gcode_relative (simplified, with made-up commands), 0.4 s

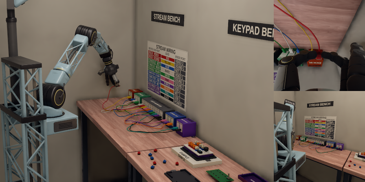R 812 482 129, 31 -4 -95, 23 97 3, 12, tips 0 -19 158, 30 106 171, 0 16 160, -30 95 176. Base. Camera -900 -2158 818, 57 79 -23, 81 -58 1

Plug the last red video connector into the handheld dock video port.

G91 G1 X43.2 Y-6.6 Z-62.0 A0.1 B0.2 C1.5 S0.3
